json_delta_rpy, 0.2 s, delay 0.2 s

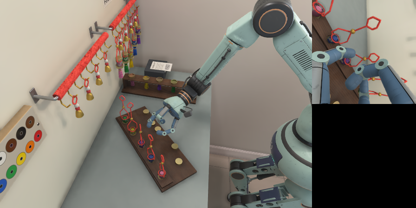R 551 144 915, 56 74 -36, 77 -32 54, 34, tips 0 -27 140, -18 -11 96, -24 14 147. Base. Camera 418 679 1564, 16 -70 -69, -97 -23 0

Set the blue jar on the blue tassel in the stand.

{"arm": {"position": {"x": -6.9, "y": 8.3, "z": -23.2}, "rotation": {"roll": -0.8, "pitch": -0.3, "yaw": 2.1}}}
